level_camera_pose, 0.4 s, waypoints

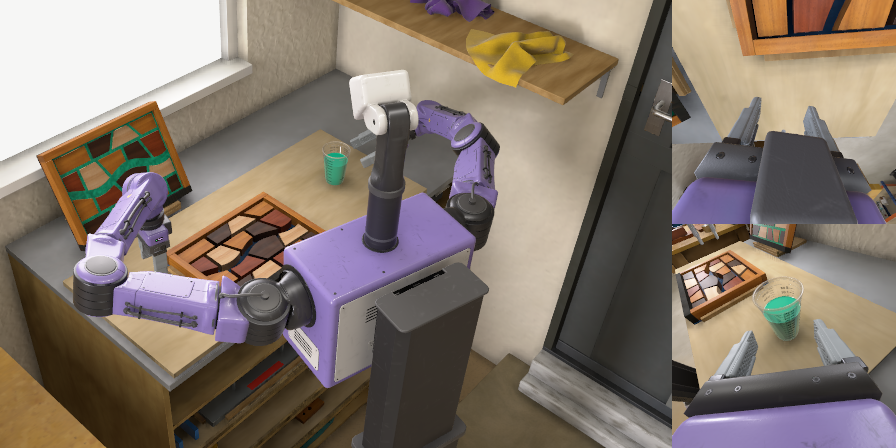R 137 1358 1869, -87 42 -26, -29 0 96, 80. L -347 1357 1410, 0 100 0, 56 0 -83, 63. Base. Camera 1457, 3 65 76, 100 -5 0
R534840717413542474471500596080 L413839602500600500556500417063 B500500500

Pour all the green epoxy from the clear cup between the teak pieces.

R534840718413542474471500596080 L412839602500600500556500417063
